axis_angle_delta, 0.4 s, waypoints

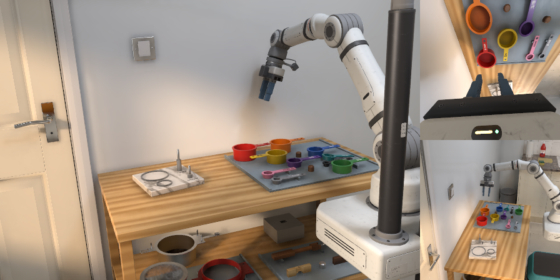R 689 88 251, 1 35 -94, -100 -1 -1, 36. Base. Camera -833 854 571, 91 -32 -27, -34 -94 -6

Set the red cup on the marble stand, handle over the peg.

position: 1.7 0.8 -15.0; rotation: 0.98 0.07 -0.16 6.1
base: 0.0 0.0 0.0
